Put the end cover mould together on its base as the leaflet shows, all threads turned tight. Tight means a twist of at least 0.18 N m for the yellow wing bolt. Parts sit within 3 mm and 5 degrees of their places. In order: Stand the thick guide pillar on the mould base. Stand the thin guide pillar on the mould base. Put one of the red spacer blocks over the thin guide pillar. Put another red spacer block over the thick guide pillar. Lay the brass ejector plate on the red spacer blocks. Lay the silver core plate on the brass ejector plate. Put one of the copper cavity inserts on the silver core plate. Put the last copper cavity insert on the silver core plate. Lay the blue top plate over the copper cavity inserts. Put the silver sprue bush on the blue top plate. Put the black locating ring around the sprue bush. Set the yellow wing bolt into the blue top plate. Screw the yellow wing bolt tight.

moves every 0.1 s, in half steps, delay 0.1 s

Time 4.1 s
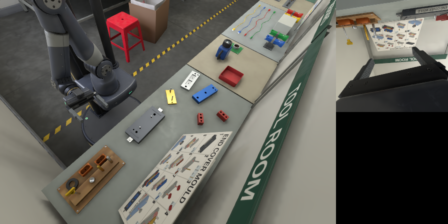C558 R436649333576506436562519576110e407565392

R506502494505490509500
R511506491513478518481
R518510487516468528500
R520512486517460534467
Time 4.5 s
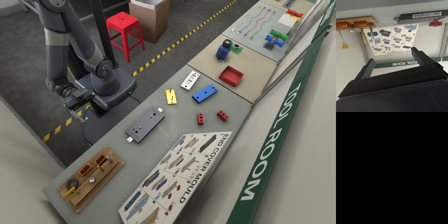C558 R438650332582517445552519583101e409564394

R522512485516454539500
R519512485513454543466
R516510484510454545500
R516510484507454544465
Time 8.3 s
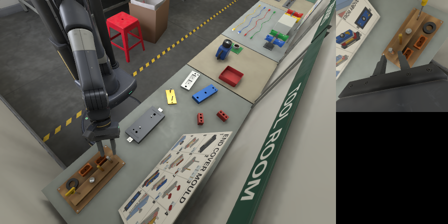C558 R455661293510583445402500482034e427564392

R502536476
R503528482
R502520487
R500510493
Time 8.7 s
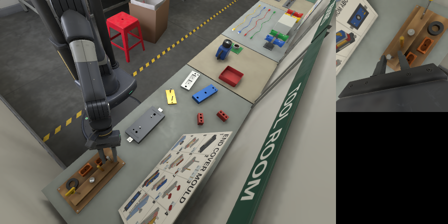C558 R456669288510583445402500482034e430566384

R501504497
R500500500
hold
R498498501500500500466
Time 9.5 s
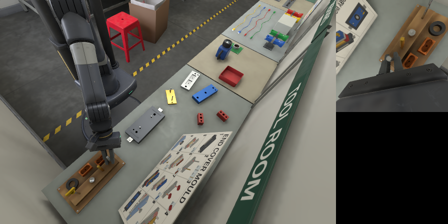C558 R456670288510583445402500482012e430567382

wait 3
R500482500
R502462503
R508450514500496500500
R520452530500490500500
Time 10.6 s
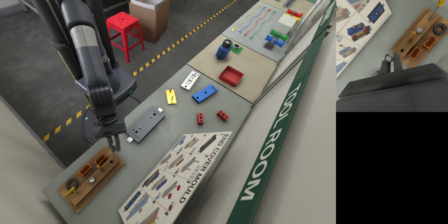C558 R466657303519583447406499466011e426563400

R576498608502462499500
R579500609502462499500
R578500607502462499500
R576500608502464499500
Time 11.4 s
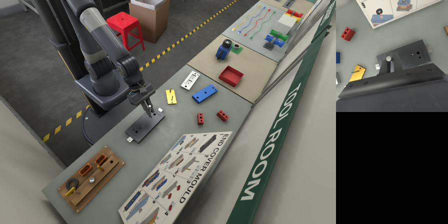C558 R496657344541583463433500426011e419562412

R516524523
R505524509
R500518500
hold
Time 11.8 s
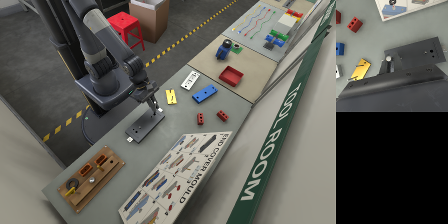C558 R500662350544583465438500421011e421562411

hold
hold
hold
hold
hold
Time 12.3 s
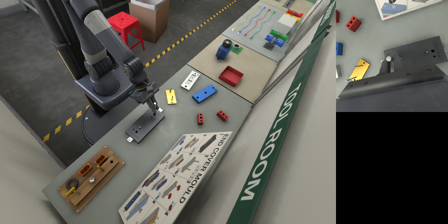C558 R500663350544583465438500421011e422562410

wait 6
R499502498
R500504500
R499508503
R499510503
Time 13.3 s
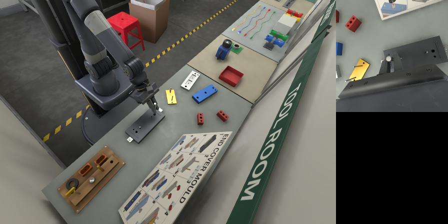C558 R500664350544583465438500421011e422562410

R500510500
R500510500
R497510499
R497510499
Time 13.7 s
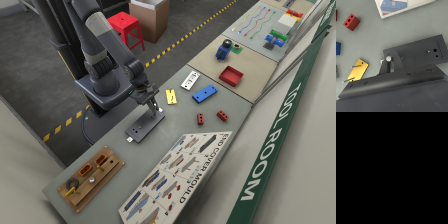C558 R500666350544583465438500421011e423562409

R500508500
R500510500
R499510498500498500500
R499510498
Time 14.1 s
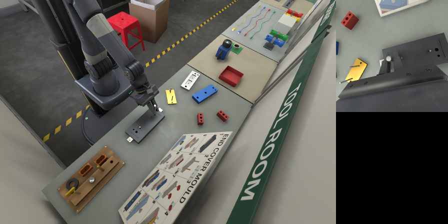C558 R500668350544583465439500421011e425562408

R500510500
R500510500
R499506498
hold
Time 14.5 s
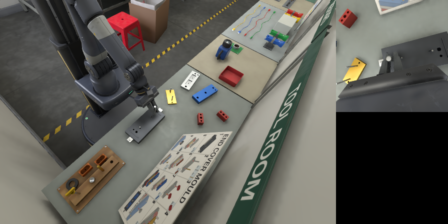C558 R500670350545583466439500421011e427562406

hold
R500500500
hold
hold
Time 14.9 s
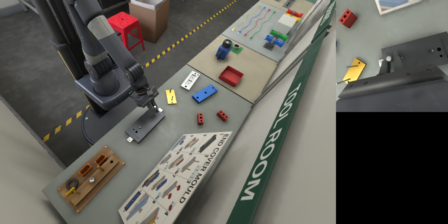C558 R500670350545583466439500421011e427562406

hold
R499500498500500500513
hold
hold
hold
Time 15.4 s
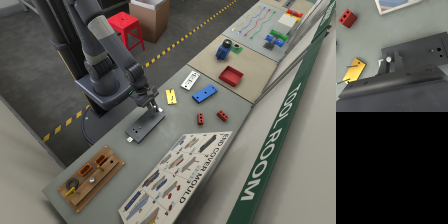C558 R500670350544583466439500421021e427562406

hold
hold
hold
hold
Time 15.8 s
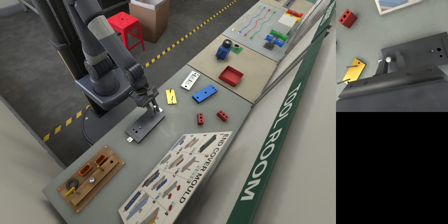C558 R500670350544583466439500421024e427562406

R490484506
R480468514
R480458514
R487454510
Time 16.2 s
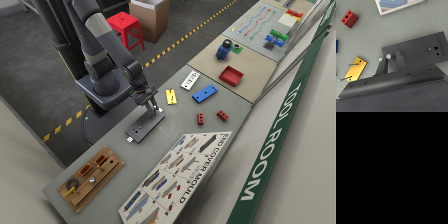C558 R498667352545583466439500421024e422562410

R492450502
R493448492500502500503
R480448465500510500500
R461454440500518500503
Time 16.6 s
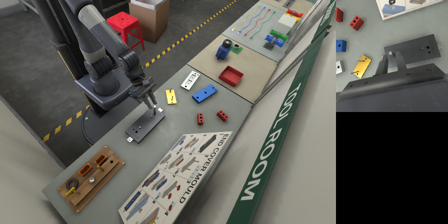C558 R496656352544583466439500421025e414562416

R439466418500524500500
R427480406500528500500
R422492397500530500500
R421498395500532500500
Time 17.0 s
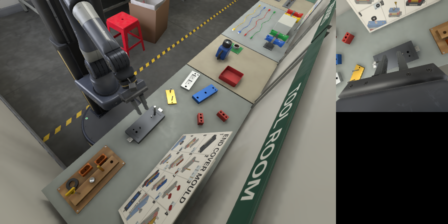C558 R482648334537583458425501434028e416562418

R420500394498532501500
R421502395498532501500
R423504394498532501500
R423506394498532501500
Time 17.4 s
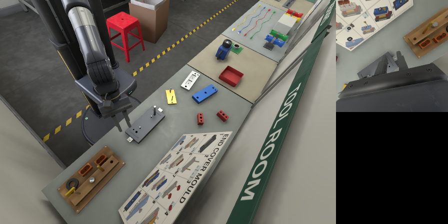C558 R468648314528583452413501450028e420562412

R428512403498528501500
R435520415498526501500
R450530434498522501500
R464536449498516501500
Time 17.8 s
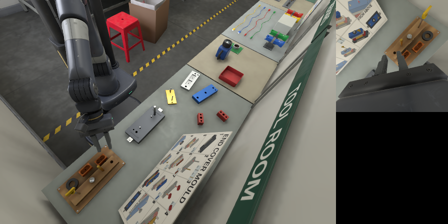C558 R452650294517583446405501470028e424563398

R480534473
R491526489500504500500
R496514498
hold
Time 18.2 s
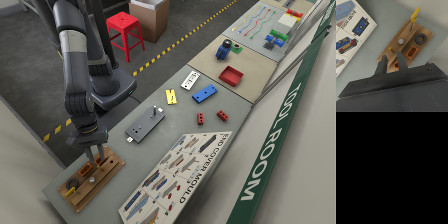C558 R447657287513583445403500477028e425564389

hold
hold
hold
hold
R500500500
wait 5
R499500503
hold
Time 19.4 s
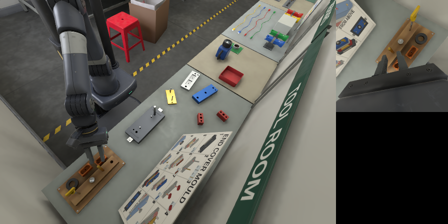C558 R447658286513583445403500478028e425565389

hold
hold
R503516489
R506534478
R507542473
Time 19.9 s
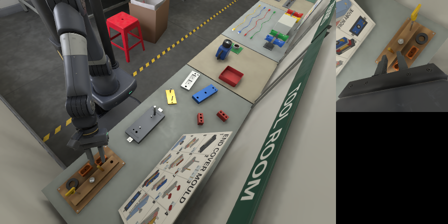C558 R447661285513583445403500478028e426565387

R507538475
R505530481
R505522485
R502512492
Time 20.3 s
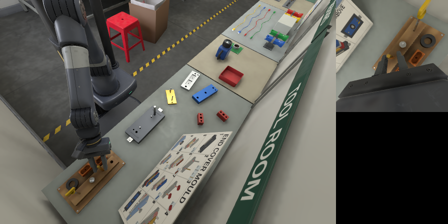C558 R448668280513583445403500478028e428568378

hold
R500500500
R500500500500500500472
hold
hold
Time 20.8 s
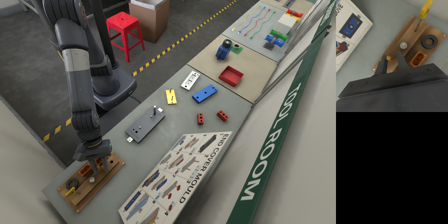C558 R449670279513583445403500478028e428569376

hold
hold
hold
hold
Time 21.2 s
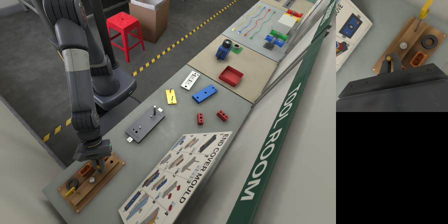C558 R449670279513583445403500478009e428569376

hold
R498482501
R499464503
R505458509500496500500
R513464518500494500500
R520472530500490500500
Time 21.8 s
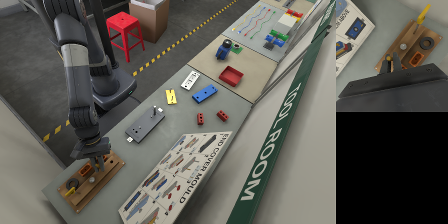C558 R449664280513583445403500476009e427567380

R529482543500484500500
R543488563500478500500
R554494582500472500500
R565498596500466500500
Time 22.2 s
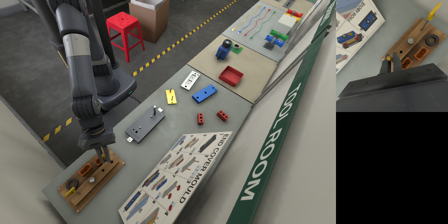C558 R457659292521583448407500463009e426564392

R568500602500464500500
R565502601502464499500
R559502591502468499500
R550504575502474499500
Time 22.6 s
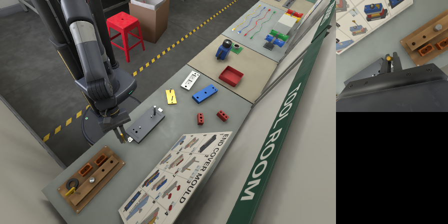C558 R470660311532582453418499443009e425562401

R539508560502478499500
R524514537502486499500
R514514520500492500500
R505510509
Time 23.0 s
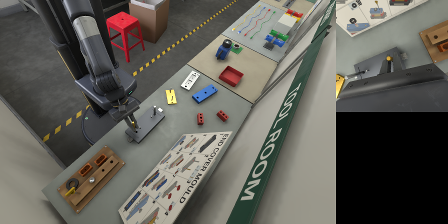C558 R479662324539583460429500430009e424562406

hold
R500500500
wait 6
R500502500
R500506500
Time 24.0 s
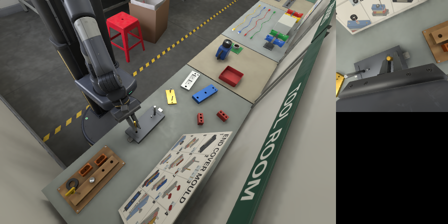C558 R479663325540583460429500429009e424562406

R500508500
R498508501
R498510501
R499510498
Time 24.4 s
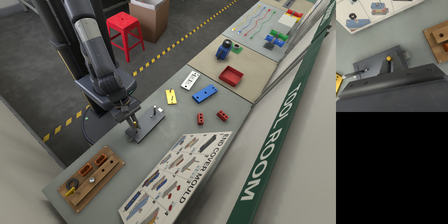C558 R480664325540583460429500429009e424562405

R499510498
R498510501
R498510501
R500508500
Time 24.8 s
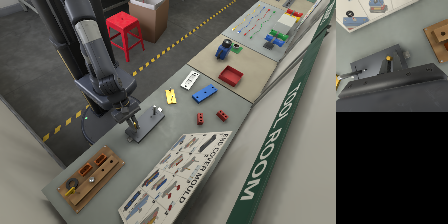C558 R479667325540583460429500429009e425562403

R500508500
R500510500
R500510500
R500510500
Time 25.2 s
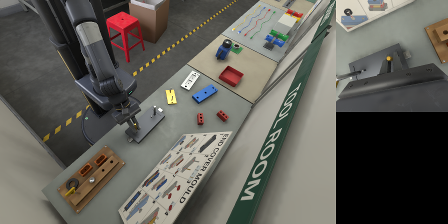C558 R479669325540583460429500429009e426562401

R498508501
hold
hold
R500500500500500500500
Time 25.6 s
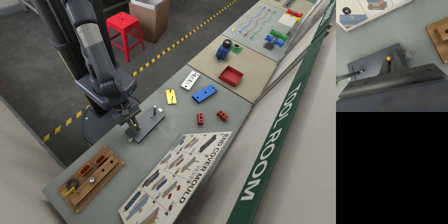C558 R480670325540582460429500430009e427562400

hold
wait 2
R500500500500500500513
hold
hold
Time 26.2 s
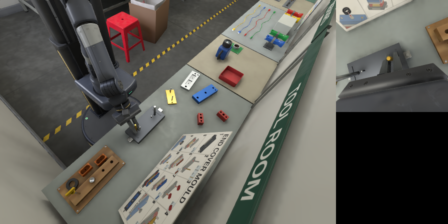C558 R480670325540582460429500430013e427563401

hold
hold
hold
hold
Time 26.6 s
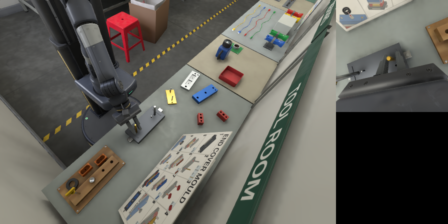C558 R480670325540582460429500430022e427563400

hold
hold
hold
hold
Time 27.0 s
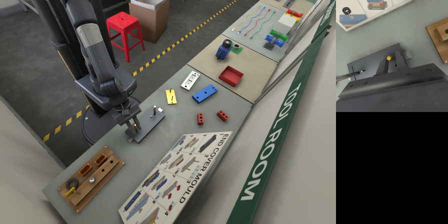C558 R480670325540582460429500430022e427563400

hold
hold
hold
R491484508503500501500
R481468515
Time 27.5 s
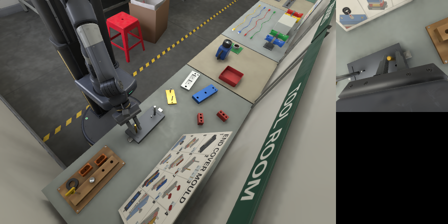C558 R480670325540582460429500430022e427563400

R481458515
R486454512500500500506
R495450507
R508448507500502500507
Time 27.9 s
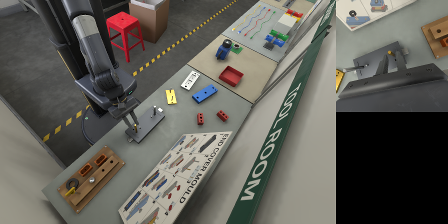C558 R476662328540583460429500429028e421562410

R540452514500510500500
R571460523500520500507
R589474530499524498500
R597484532499528498506
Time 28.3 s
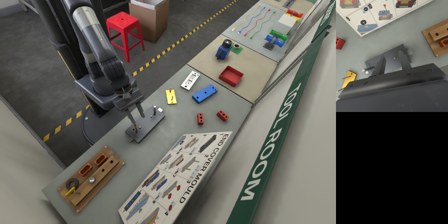C558 R487651332535583456423500437042e419562413

R603494535499530498500
R606498536499530498500
R612500537499532498500
R610500538499532498500
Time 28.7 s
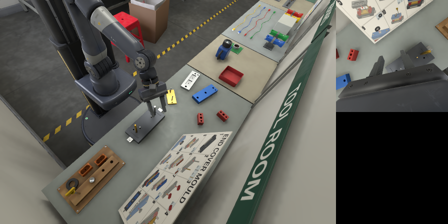C558 R507650339526582450412499453048e427562407

R611500540498532497500
R608500539498532497500
R608504539499532498500
R610508538497530499500
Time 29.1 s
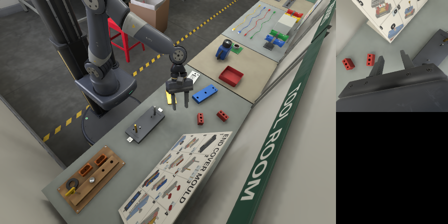C558 R531649347514581443403500476048e449567402

R599520535497528499500
R591532533499526498500
R567542524499518498500
R541550515500512500500
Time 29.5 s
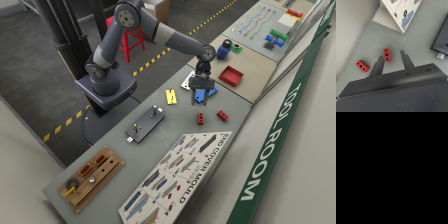C558 R553654355500581441400499498048e474579403

R520546507
R506532503501502497500
R500516500
R500506500
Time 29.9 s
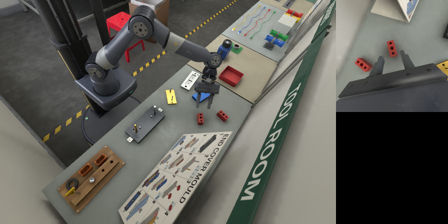C558 R560664357497581441400499504048e483587403

hold
R497498499
hold
hold
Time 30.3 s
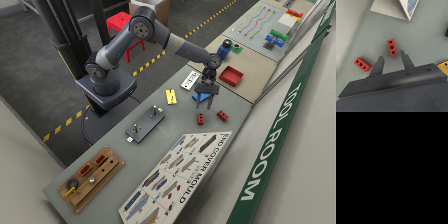C558 R560665358497581441400500504048e483587403

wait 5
R496498500
hold
hold
R496510489
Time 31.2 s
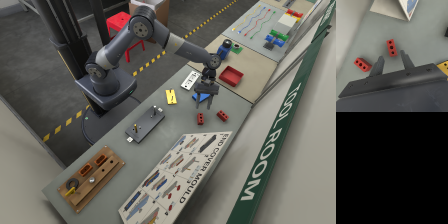C558 R560665357497581441400500504048e483587403

R495524480
R495530475
R495530475
R496528477
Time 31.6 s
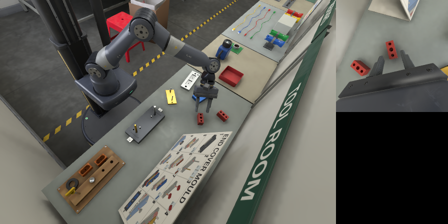C558 R559669354497581441400500504048e484588401

R497528479
R497520483
R497514488
R496506493
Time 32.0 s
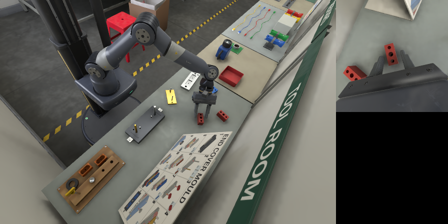C558 R559675349497581441400500504048e486591399

R496502498
hold
R498498501500500500460
R497498499500500500460
R497498499500500500460
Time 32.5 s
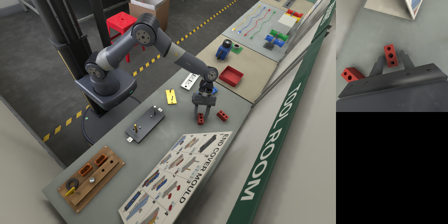C558 R559676349497581441400499504048e486591398

hold
hold
R499498498499500498460
hold
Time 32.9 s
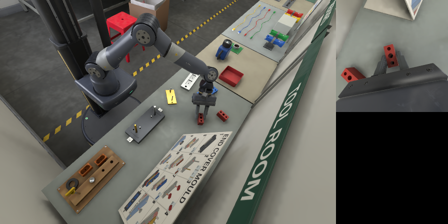C558 R559676349497580441400500504027e486591398

hold
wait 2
R493482500
R487466498500496500500
R478462494500492500500
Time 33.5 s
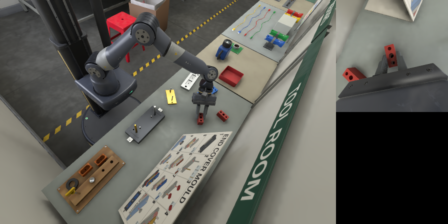C558 R558673348498580440400500503025e484589399

R466468489500490500500
R444468484500484500500
R425466479500476500500
R405464472500470500500
